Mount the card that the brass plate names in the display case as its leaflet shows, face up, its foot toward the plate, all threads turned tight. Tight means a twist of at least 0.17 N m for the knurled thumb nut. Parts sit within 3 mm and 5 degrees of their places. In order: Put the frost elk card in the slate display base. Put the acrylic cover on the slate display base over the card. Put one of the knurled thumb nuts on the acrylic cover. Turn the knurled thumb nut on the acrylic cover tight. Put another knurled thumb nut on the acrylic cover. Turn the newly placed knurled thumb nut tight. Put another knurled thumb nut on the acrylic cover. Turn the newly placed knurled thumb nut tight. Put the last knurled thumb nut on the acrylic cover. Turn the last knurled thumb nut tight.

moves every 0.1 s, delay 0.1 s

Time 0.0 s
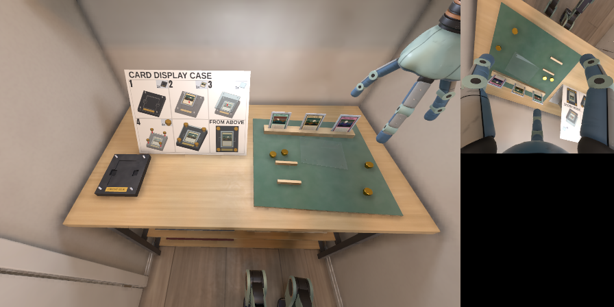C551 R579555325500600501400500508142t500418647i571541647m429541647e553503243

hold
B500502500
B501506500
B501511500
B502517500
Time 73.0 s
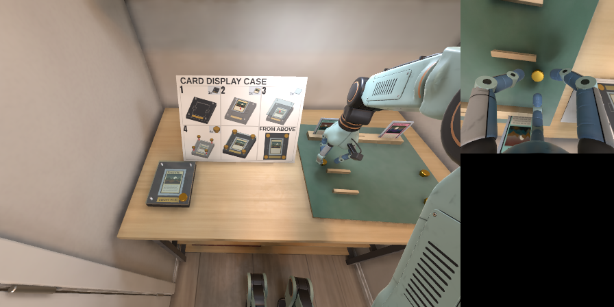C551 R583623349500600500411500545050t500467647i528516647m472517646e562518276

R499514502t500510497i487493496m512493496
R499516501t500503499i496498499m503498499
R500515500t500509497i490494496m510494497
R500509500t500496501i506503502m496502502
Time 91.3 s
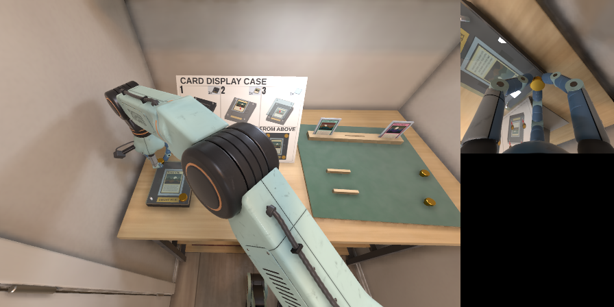C551 R436624345500600501483499598019t500483647i515509647m484510647e498547286

Rt500510495i488496494m511490494
Rt500508496i490497495m509492495
Rt500506497i492497496m507494496
R500500501500498500500t500502499i497499499m503498499
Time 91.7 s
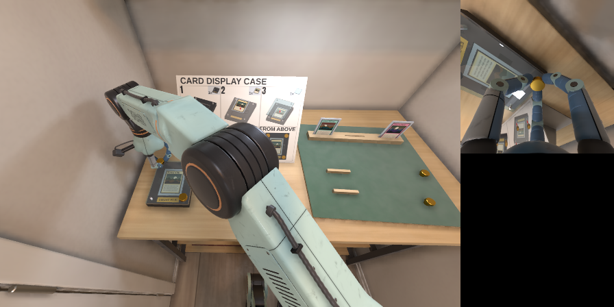C551 R436624345499600501486499599020t500483647i515509647m484510647e498547286

R500500501500493500500t500499500i501500500m499500500
R501500501500476500500t500497500i503501500m498502500
R501500500500457500500t500496500i505502500m496503500
R501500500500449500500t500494499i505503499m496503499
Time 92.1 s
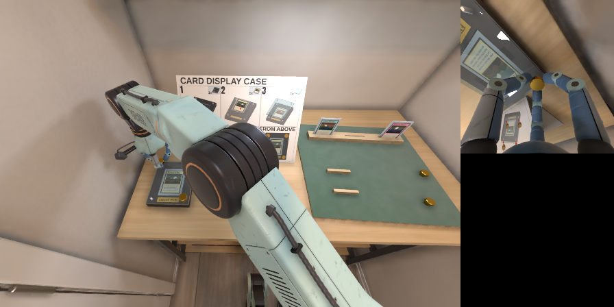C551 R436624345499600501461499592024t500480647i517510647m482511647e499547286

R500500500500447500500t500496500i503502500m498501500
R500500500500447499500t500498500i501501500
R500500500500448499500m500499500
R500500500500447500500t500501500
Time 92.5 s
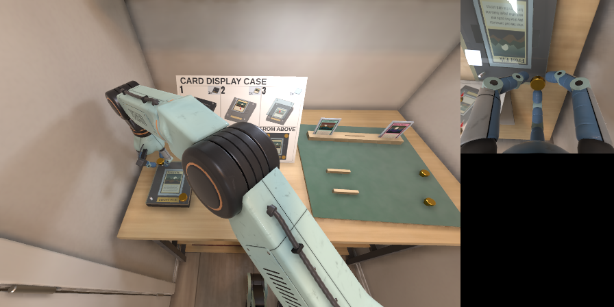C551 R436624345500600501407499536032t500476647i521512647m479512647e499547286

R500500500500448500500
R500500500500447500500
R500500500500447499500
R500500500500447499500
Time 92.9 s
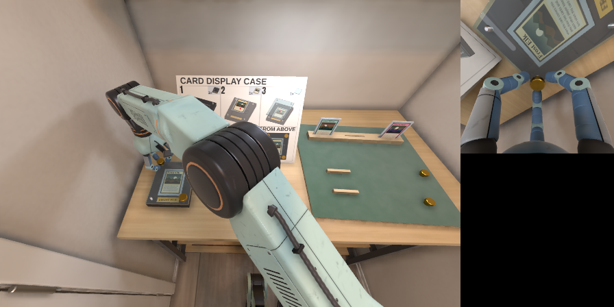C551 R436624345499600501409500458031t500476647i521512647m479512647e499547286

R500500500500447500500
R500500500500447500500
R500500500500447500500
R500500500500448500500
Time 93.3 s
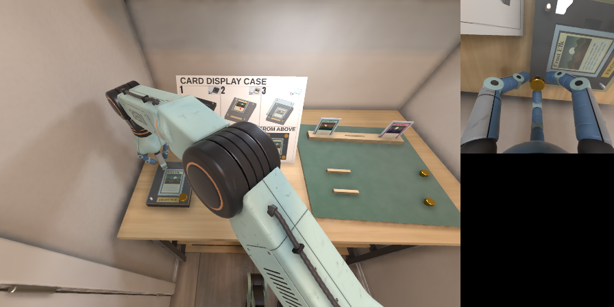C551 R436624345499600501468501405031t500477647i521512647m479512647e499547286

R500500500500447500500
R500500500500448499500
R500500500500452499500
R500500500500469500500
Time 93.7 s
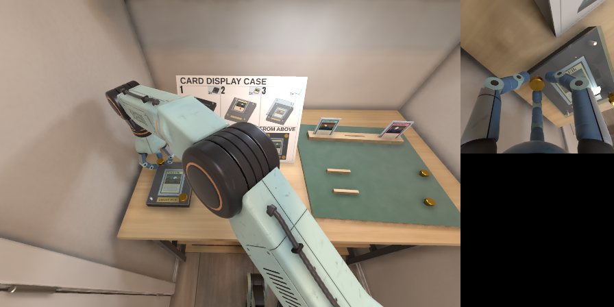C551 R436624345500600501545501411031t500477647i521512647m479512647e499547286

hold
hold
hold
R499500500500502500500t500506500i491494500m509495500
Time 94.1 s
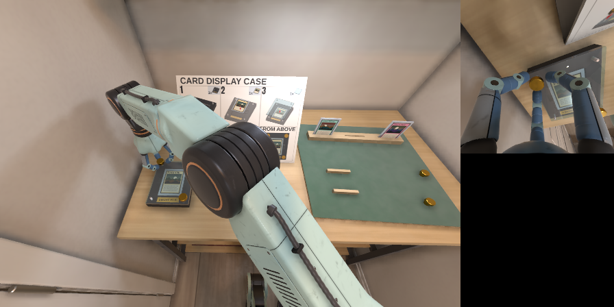C551 R436624345499600501560501420031t500477647i521512647m479512647e499547286

R499500500500507500500
R499500500500524500500t500506500i495497500m505497500
R500500500500543500500t500502499m503498499
R499501500500551500500t500505497i492497496m507495496
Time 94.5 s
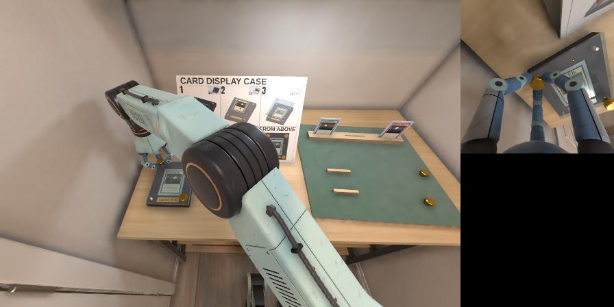C551 R436624345499600501537501407022t500481648i517508648m484510648e498547286

R499501500500552500500t500509495i487494493m512492493
R500500500500552500500t500511495i484493492m514490492
R500500500500552501500
R500500500500553501500t500510496i485494493m513490493
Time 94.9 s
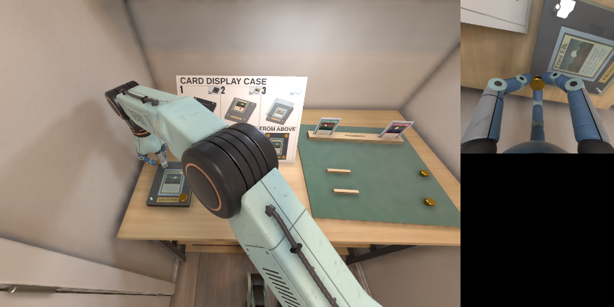C551 R436624345499600501459500409019t500482646i516508647m485510647e498548286

R500500500500553500500
R499500500500552500500i485495493
R499500500500552500500
R500500500500552500500
